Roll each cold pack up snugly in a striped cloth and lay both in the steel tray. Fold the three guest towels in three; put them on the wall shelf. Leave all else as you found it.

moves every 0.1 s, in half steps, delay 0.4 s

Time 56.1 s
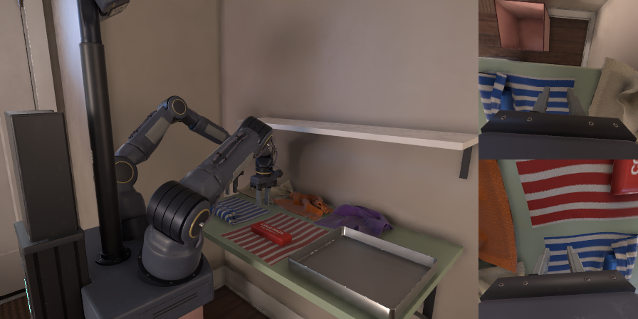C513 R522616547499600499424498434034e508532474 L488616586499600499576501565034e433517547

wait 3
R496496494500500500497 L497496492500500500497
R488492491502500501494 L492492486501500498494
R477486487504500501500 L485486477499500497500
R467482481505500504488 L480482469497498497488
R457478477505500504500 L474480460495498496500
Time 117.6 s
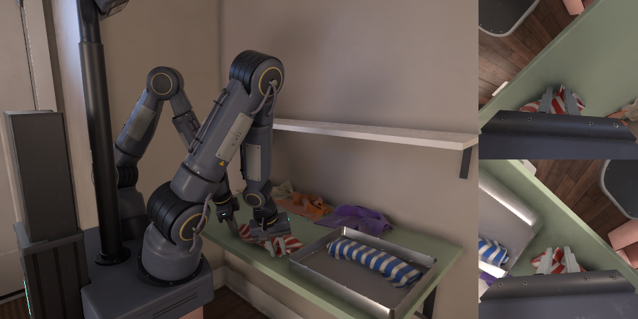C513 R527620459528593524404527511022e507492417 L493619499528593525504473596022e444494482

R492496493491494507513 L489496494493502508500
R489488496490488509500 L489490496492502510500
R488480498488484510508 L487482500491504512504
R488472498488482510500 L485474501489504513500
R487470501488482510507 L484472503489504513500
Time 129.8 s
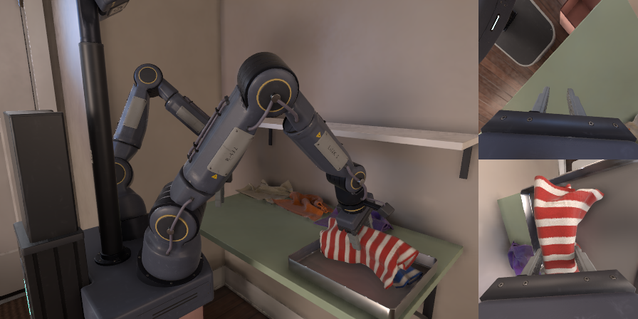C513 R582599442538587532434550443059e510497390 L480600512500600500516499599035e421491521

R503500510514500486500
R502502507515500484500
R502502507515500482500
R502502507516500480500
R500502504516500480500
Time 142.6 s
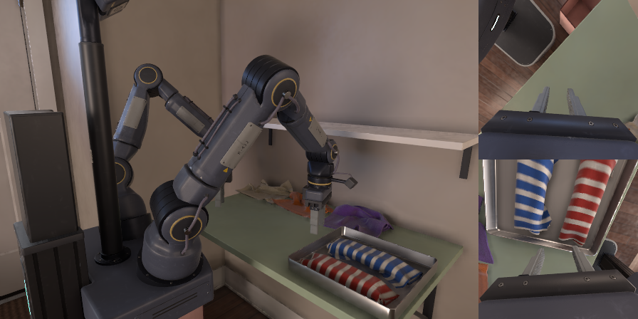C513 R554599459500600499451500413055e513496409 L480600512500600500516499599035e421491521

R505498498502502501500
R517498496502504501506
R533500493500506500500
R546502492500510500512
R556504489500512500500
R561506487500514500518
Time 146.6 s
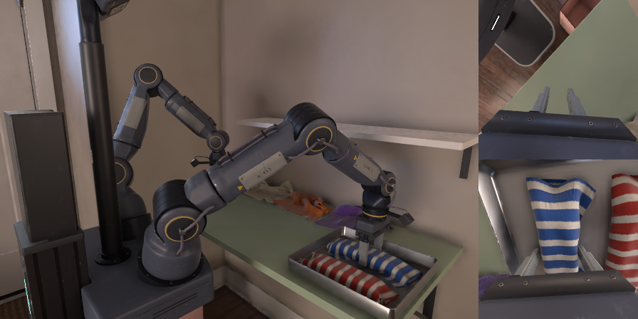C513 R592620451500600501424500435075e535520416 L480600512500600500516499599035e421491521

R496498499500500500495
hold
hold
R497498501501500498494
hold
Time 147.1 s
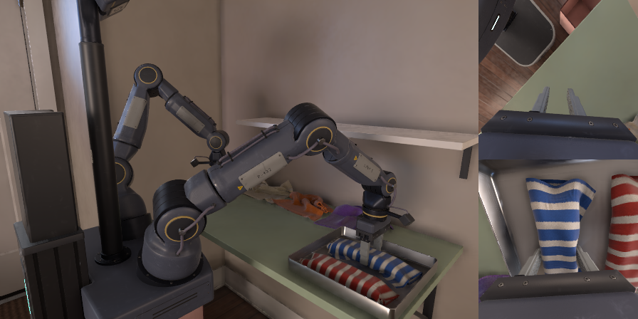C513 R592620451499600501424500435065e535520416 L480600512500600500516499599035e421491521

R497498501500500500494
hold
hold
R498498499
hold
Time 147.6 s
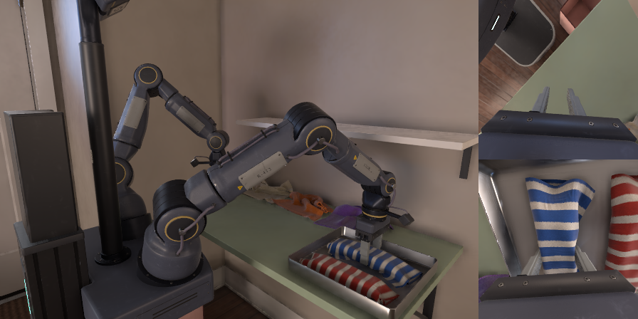C513 R592620451500600501424501435059e535520416 L480600512500600500516499599035e421491521

hold
R499494502501500496500
R499486502503500493500
R502476505508500490500
R504466506512500485500
R505462508515500482500
R508462512517500479500
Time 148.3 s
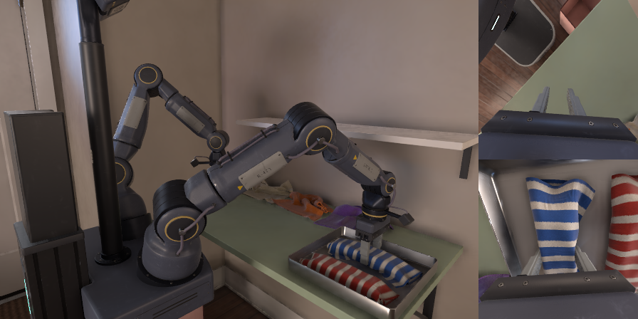C513 R592619451501600501424501435059e535520416 L480600512500600500516499599035e421491521

R510466512517500479500
R513470511519500479500
R513472511519500479500
R514474514519500479500
R513474516519500479500
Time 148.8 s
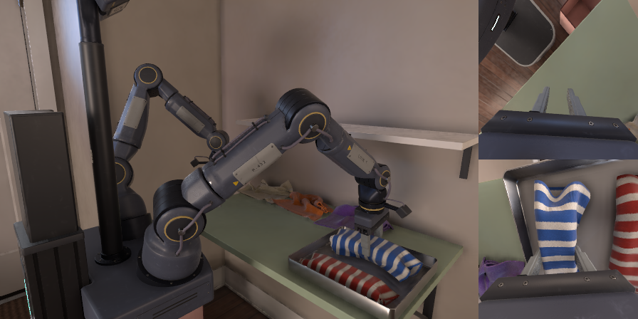C513 R594612454516598513426521436059e530512411 L480600512500600500516499599035e421491521

R514476514519500479500
R514478514519500477500
R514480514519500477500
R514482514519500479500
R513486516519500479500
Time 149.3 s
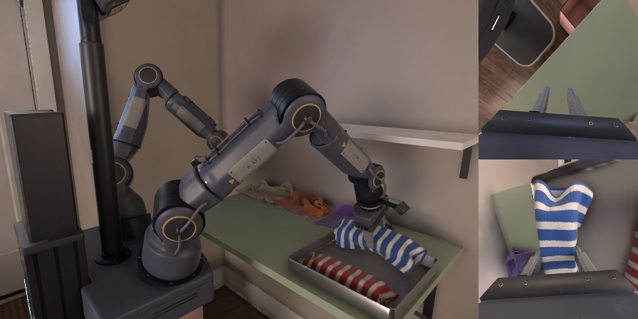C513 R598606457533590529432544441059e526508405 L480600512500600500516499599035e421491521

R514490514517500479500
R512492513517500479500
R510492512519500477500
R511494511519500479500
R510494508516500480500
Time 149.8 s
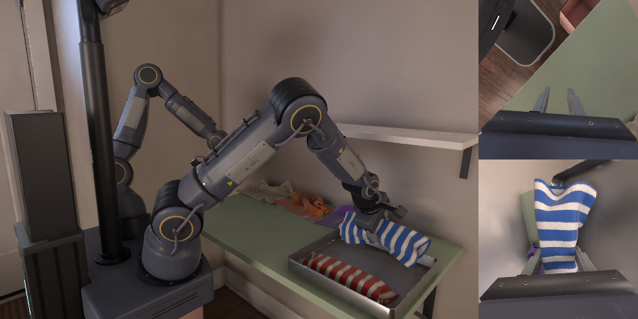C513 R603602461550576542443565451059e525508399 L480600512500600500516499599035e421491521

R507494509515500484500
R504494506511500487500
R500496504507500492500
hold
R497498501
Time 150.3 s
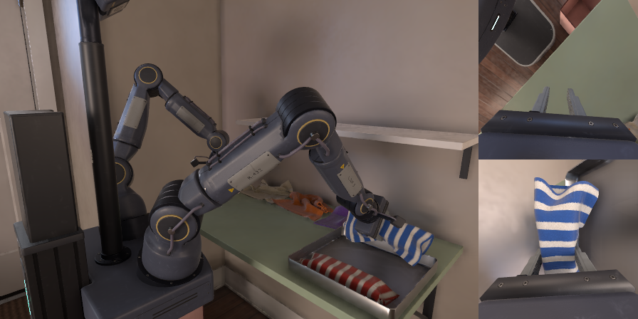C513 R606601464562558553456581462060e528513394 L480600512500600500516499599035e421491521

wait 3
R496498499
R494502498
R493508497
R491510495
R488512491500498500500
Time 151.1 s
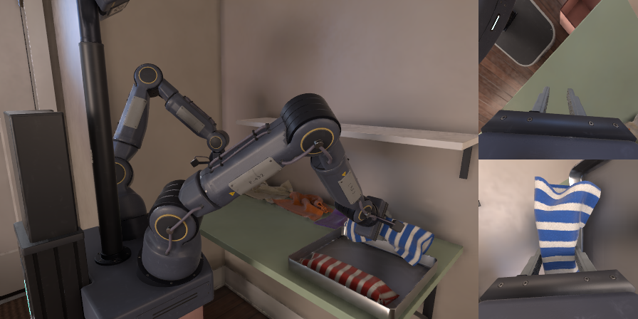C513 R607601464565553555460585466060e529515392 L480600512500600500516499599035e421491521

R486512491
R485510490
R485508490497500501500
R485504488
R485502490499500502500
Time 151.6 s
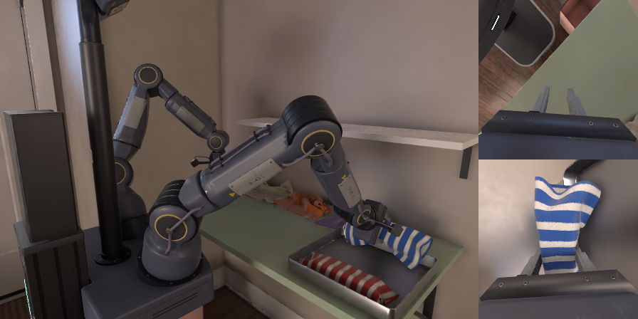C513 R605604463564553555460585465060e530517391 L480600512500600500516499599035e421491521

R485504488499500502500
R485504488497500503500
R485506488493500506500
R485506490493500508500
R485508490491500512500
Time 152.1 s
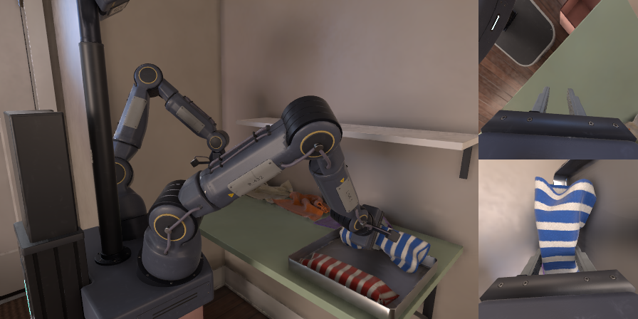C513 R602607460563554555459584464059e529516389 L480600512500600500516499599035e421491521

R483508487488500515500
R483508489485500516500
R485508490486500514500
R488506491486500514500
R488506491488500515500
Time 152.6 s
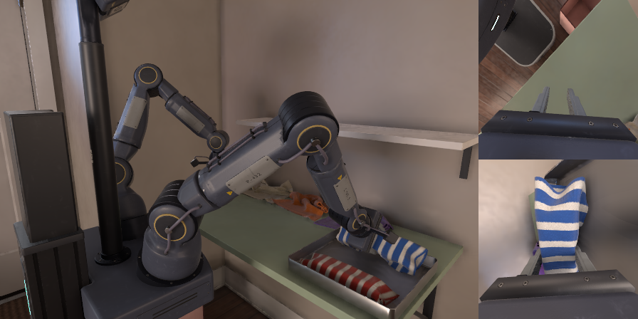C513 R599609457560561552454579460059e528514390 L480600512500600500516499599035e421491521

R488506491485500516500
R490508492485500518500
R489506494485500518500
R490506492485502518500
R489506494483500517500e502496535
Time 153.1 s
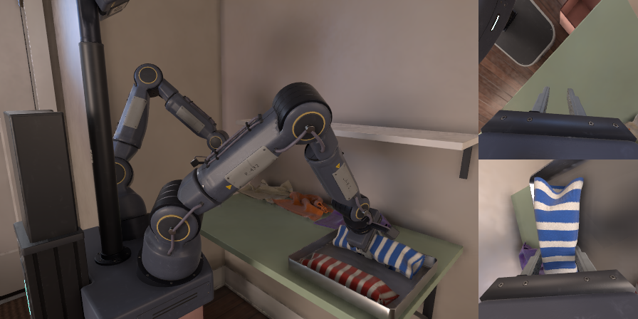C513 R596612455550575543444566451059e526510395 L480600512500600500516499599035e421491521

R491506495485500518500
R491504495485500518500
R490504492485500518500
R491504495485500518500
R491506495485500518500
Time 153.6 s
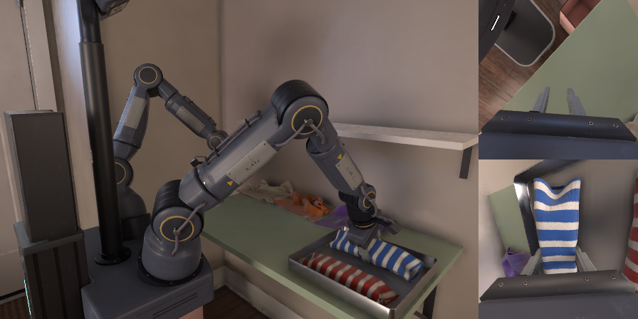C513 R594615453536588531434548442059e526509402 L480600512500600501516499599035e421491521

R491506495483500517500
R491504495483500517500
R491504496485500518500
R493504495485500518500
R493504495485500516500
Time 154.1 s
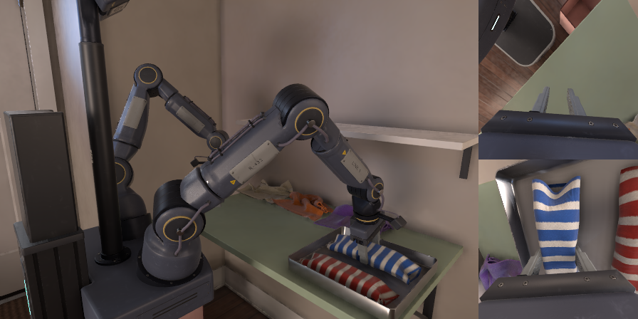C513 R592617451521596519428528437060e528511408 L480600512500600501516499599035e421491521

R495502496487500512500
R495500496493500508500
R494498498496500505500
R496498499497500503500
R497498501
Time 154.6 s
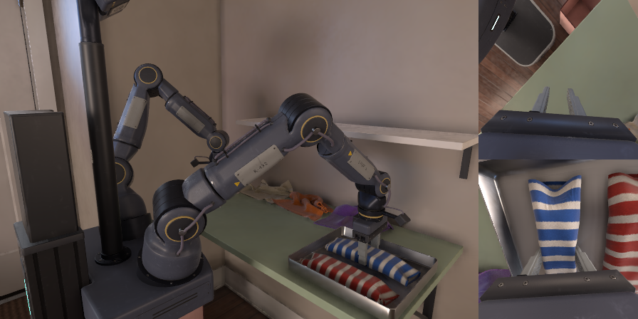C513 R590619450505600504425507434060e532515414 L480600512500600501516499599035e421491521

hold
hold
R498498499500500500510
R498498499500500500505
hold
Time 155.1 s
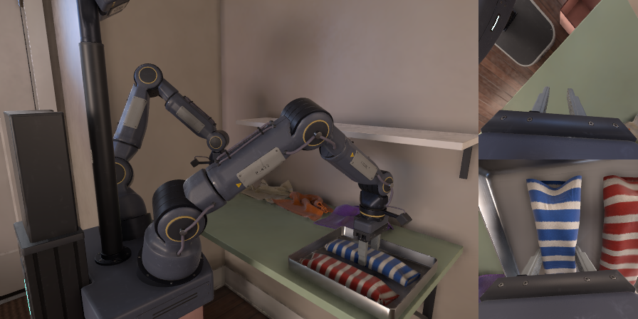C513 R590619450500600500425500434060e533517416 L480600512500600500516499599035e421491521

hold
hold
hold
R497498501501500498515
hold
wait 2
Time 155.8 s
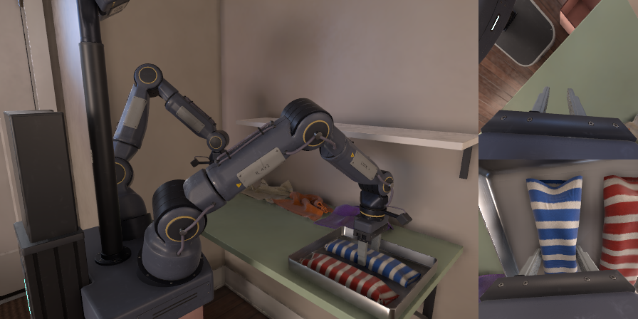C513 R590619450500600499425500434065e533518416 L480600512500600500516499599035e421491521

hold
hold
hold
hold
R498492499
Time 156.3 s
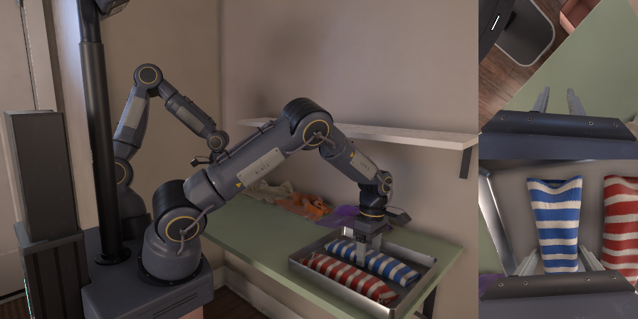C513 R590619450501600500425500434080e533517416 L480600512500600500516499599035e421491521

R498482499
R498468499
R497458501
R497454501501500503500
R497456501501500503494
R495468502500494500500
R488478510500484500500
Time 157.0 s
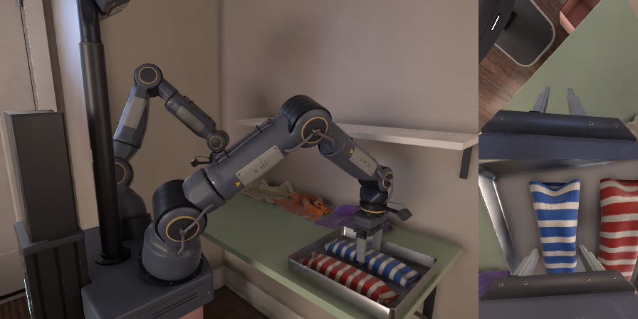C513 R590615450501600500425500434080e532516416 L480600512500600500516499599035e421491521

R477484521500480500500
R468486533500478500494
R456488548500478500500
R446490559500478500494
R440490567500480500500
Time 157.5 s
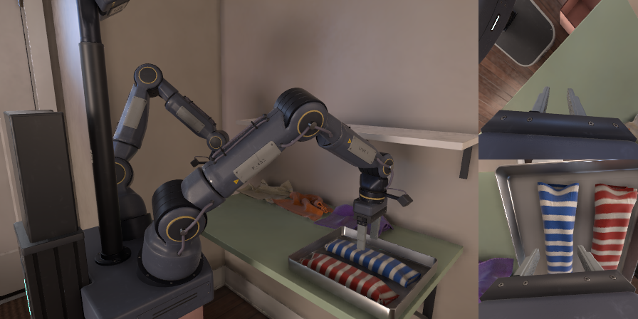C513 R589607451499600500429500429074e529512415 L480600512500600500516499599035e421491521

R436492572500480500494
R434494573500480500500
R439496567500484500494
R453496551500488500500
R468498533500492500494
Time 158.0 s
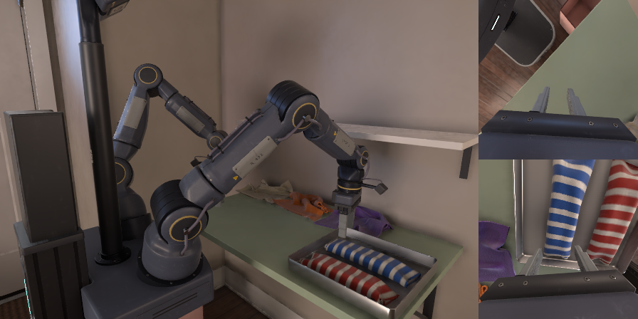C513 R576604466499600500444500417058e526508418 L480600512500600500516499599035e421491521

R484498513
hold
hold
hold
B501496500
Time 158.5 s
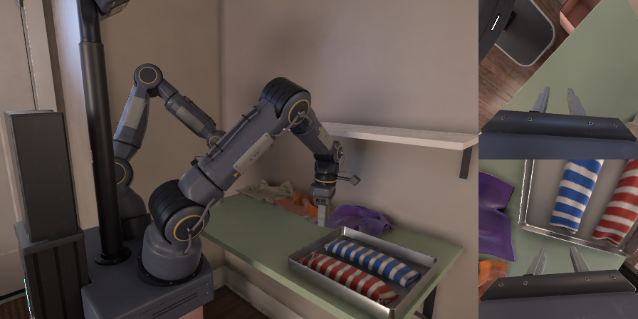C513 R564604479500600500454500411046e523506425 L480600512500600500516499599035e421491521

B504486500
B508471501
B513456501
B515447501
B516444501
B515447501
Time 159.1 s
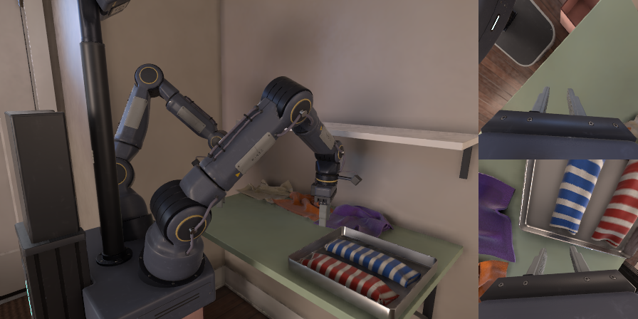C513 R567603478500600500454500411046e525506423 L482600510501600500516500599035e422491520

B514454501
B510466501
B506480501
hold
hold
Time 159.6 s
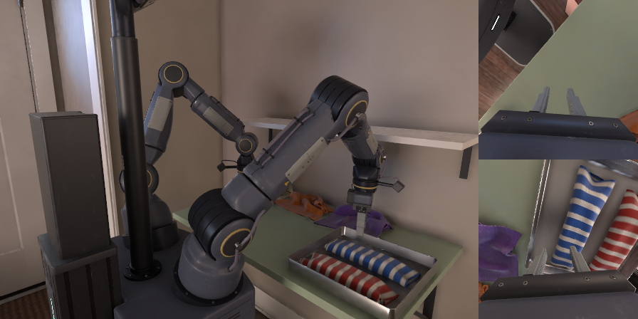C513 R591604462499600500455500411046e547506409 L507600494500600501516499599035e445491505

hold
hold
hold
hold
hold
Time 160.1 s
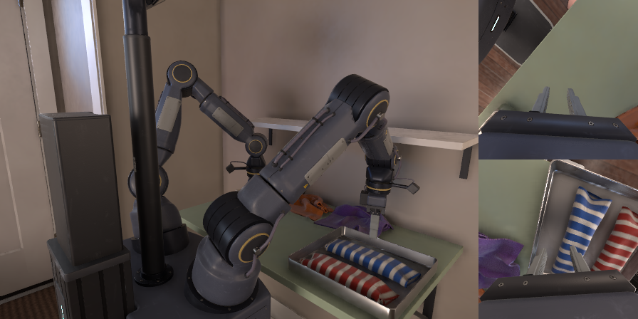C513 R596603459500600500455500411046e556506404 L512600491501600500516500599035e453491499

R497498501 L500500500500502500500
R499498502 L503500503500506500500
R502498505501498498500 L510500508500514500500
R503500510501498496500 L515502510500520500500
R504500512503496497500 L521504512500524500500
R505500515503496497500 L524504516500526500500
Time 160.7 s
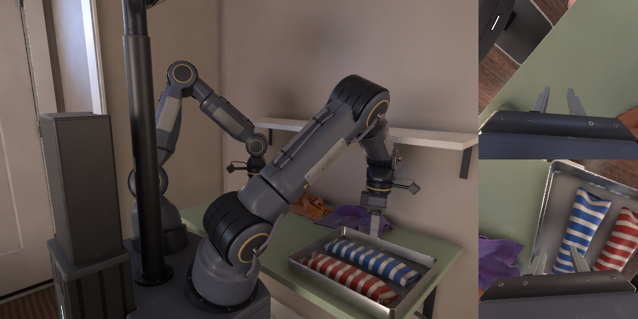C513 R597604459499600500455500411046e556506404 L513600491500600500516499599035e453491500

R505500515504496495500 L526504516500528500500
R505500515504498495497 L526506516500530500500
R505500515501498496500 L526506516500528500500
R505502515501496496500 L529506515501528498503
R504504517503496497500 L530508516501528498500
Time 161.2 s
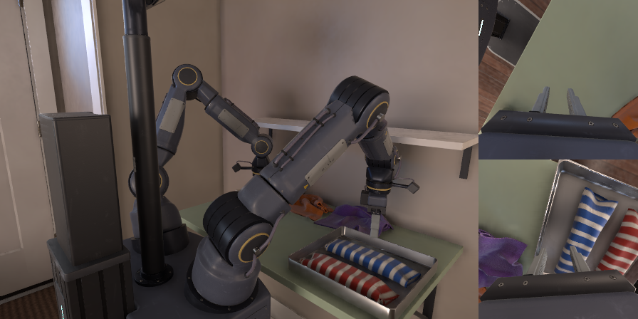C513 R598604461501600502457502410046e556507405 L517601494500600500533500594035e457493502

R504504517503496497500 L530508516500528500500
R504504517504498495500 L532508516500530500500
R504502517504498495500 L532508516500528500500
R504502517501496496500 L532508516500528500500
R506504517501496496500 L534508517500528500500
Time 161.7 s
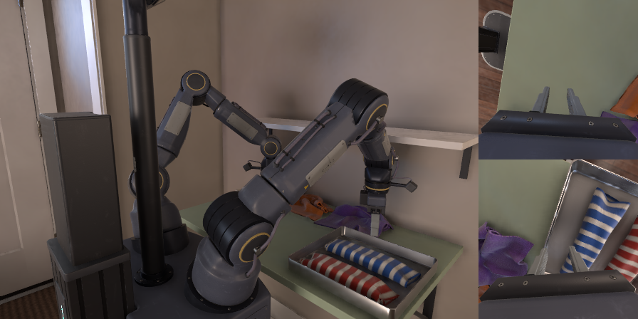C513 R600605465505600504460506409043e557508407 L525603498500600500557500582035e462498506

R506506517503496497500 L534508517501528498500
R506506517504498495500 L534508517501528498500
R506504517504498495500 L534508517500528500500
R504504517503496497497 L536510518500528500500
R504506517501496496500 L536510518500530500500
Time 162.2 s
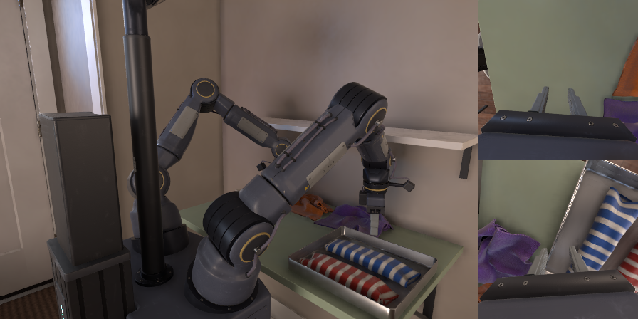C513 R602606470508599506463509407043e558510409 L534606503500600500576500565038e469504510

R504508519501496496500 L536510518501530498503
R506506519503496497500 L536510518501528498500
R506506519503496497500 L539510517500526500500
R504508517497496501500 L539510517500522500500
R502510518493496506500 L540510517500518500500
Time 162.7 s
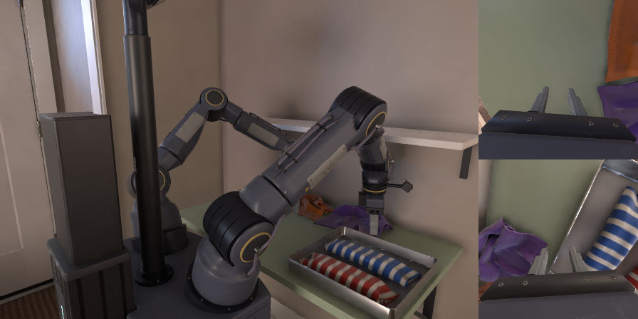C513 R604608475511599509466513407040e559512412 L544608507500600500590500543038e475512513

R502510518493496508500 L540512517501514498500
R502512518493496508500 L542512518501514498500
R501514520493496508500 L544512519500514500500
R501516520493496508500 L547512518500514500500
R503520520493496506500 L543514516501514498500
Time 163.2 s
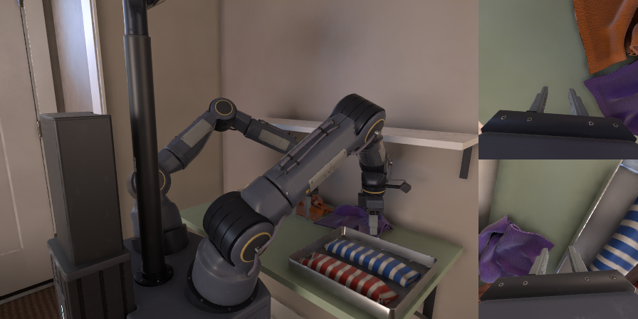C513 R605611480510599509469511406040e561516416 L554611512499600500598501522041e483521515

R503518516493496506500 L535512515501512498500
R501508509 L524506511501508498500
R498504506499498502500 L515502506502506501500
hold
L500500500500500500500
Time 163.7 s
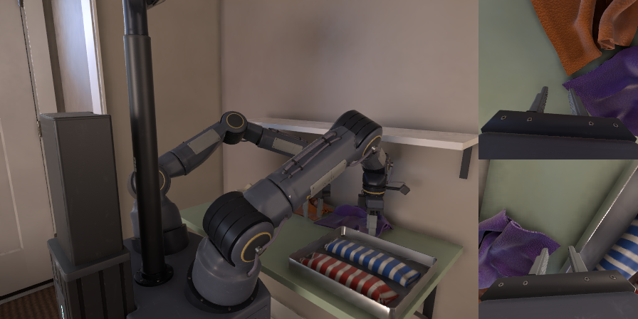C513 R606615485502600502472502404040e563526424 L567615517500600500600500509041e492532513

hold
hold
R498500499 L499500497501500498500
R501504498 L499504497
R501510498503500499500 L499510497500500496500
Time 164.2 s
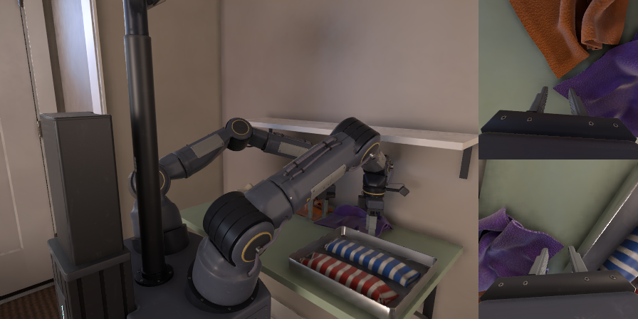C513 R607616486500600500474500403040e564529426 L570616519499600500600501504041e495536512

R501514498504500500500 L499514497500500494500
R500514500507500498500 L501514498500500494500
R501514498 L501514498500500494500
R501510498504500500500 L501512498
R500506500 L500506500
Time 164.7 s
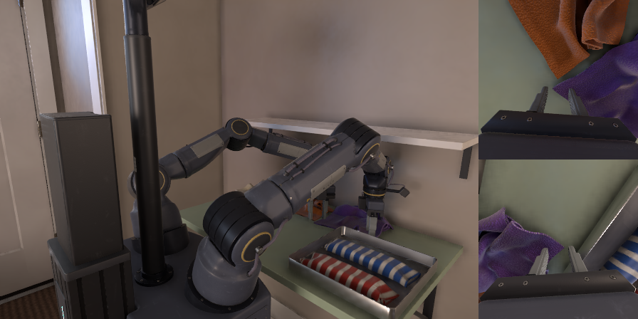C513 R607618486500600501474501403040e564529426 L571618518501600500600499505041e495536512

L498502499501500498500
hold
hold
R498498499
hold
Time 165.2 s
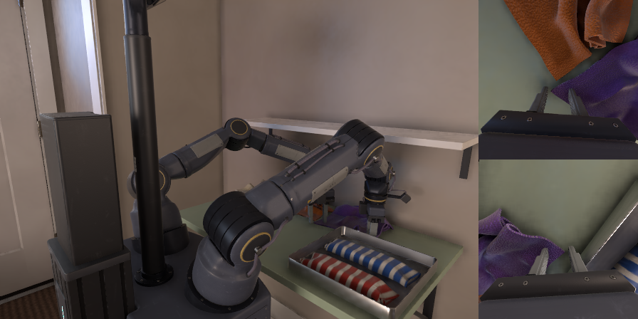C513 R608621486501600505474505404040e565530425 L571621518505600500600495505041e494536513

R498502499 L498500499
R498504499 L498504499
R498504499 L498506499
R498504499 L498504499
R498504499 L498504499
R498504499500500500495 L498504499500500500494
